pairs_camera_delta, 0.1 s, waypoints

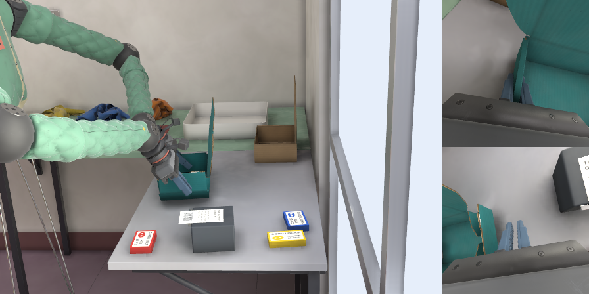R -98 121 1679, 54 73 41, 6 46 -89, 10. L -115 61 2027, 72 65 25, 5 32 -95, 10. Base. Camera 736, -5 -95 -32

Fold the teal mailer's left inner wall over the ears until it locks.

R: position x=+3 y=+6 z=+2 rotation rx=-0.2 ry=-0.5 rz=+0.0 | L: position x=+2 y=+3 z=+1 rotation rx=-0.2 ry=-0.2 rz=+0.7 grip=-1 | base forward=+0 left=+0 turn_left=+0.0
